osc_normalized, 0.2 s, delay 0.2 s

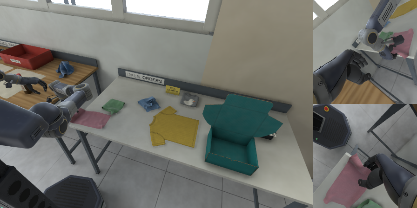R 464 -19 44, -13 -79 -60, 9 60 -80, 36, tips 15 19 125, 21 70 126, 4 69 126, -12 70 122, -28 67 109. L 480 190 211, 16 -19 -97, -65 72 -24, 28, tips 15 -25 124, 21 -68 125, 4 -68 125, -12 -69 122, -27 -70 110. Base. Camera -324 -709 923, 75 7 -66, 13 -99 4

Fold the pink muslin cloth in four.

[0.002, 0.012, -0.014, 0.000, 0.000, 0.000, 0.63, 0.003, 0.021, 0.000, 0.000, -0.016, -0.003, 0.000, -0.005, -0.006, 0.000, -0.019, 0.000, 0.000, -0.013, 0.000, 0.000, 0.000, 0.000, 0.000, 0.000, 0.000, 0.42, 0.000, 0.000, 0.000, 0.000, 0.000, 0.000, 0.000, 0.000, 0.000, 0.000, 0.000, 0.000, 0.000, 0.000, 0.000, 0.000, 0.000, 0.000]
